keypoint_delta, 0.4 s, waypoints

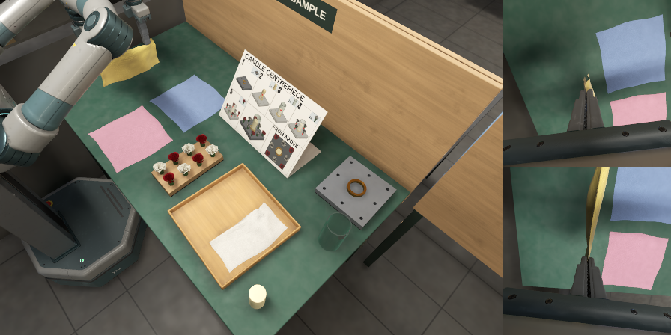R -573 853 1040, 0 100 0, 62 0 -78, 2. L -422 852 1162, 0 100 0, 62 0 -79, 2. Base. Camera 1078, 1 84 54, 100 -1 0

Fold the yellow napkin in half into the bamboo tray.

R490497458501500495496500502 L491497458496501500502501494 B500501500
